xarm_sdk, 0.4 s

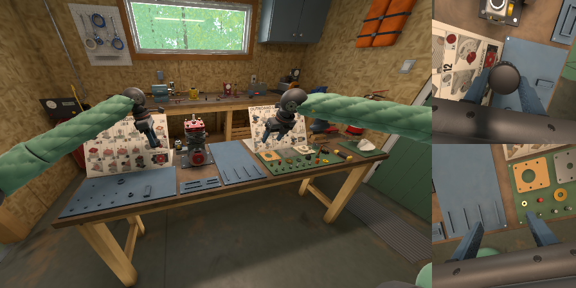R 663 -438 193, 35 0 -94, -1 -100 0, 70. L 828 108 174, -1 -17 -99, -100 2 0, 47. Base. Camera 149 -26 517, 83 -22 -50, -26 -97 0
right.set_servo_cartesian([662.6, -437.5, 193.2, -179.9, -20.3, -0.4])
right.set_gripper_position(541)
left.set_servo_cartesian([828.4, 107.7, 173.8, 179.8, -9.9, -90.9])
left.set_gripper_position(364)
base.move(0.0, 0.0, 0.0)

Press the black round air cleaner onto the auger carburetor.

right.set_servo_cartesian([662.7, -437.8, 192.8, -179.9, -20.3, -0.4])
left.set_servo_cartesian([854.7, 19.3, 178.9, 180.2, -9.9, -90.5])
left.set_gripper_position(292)
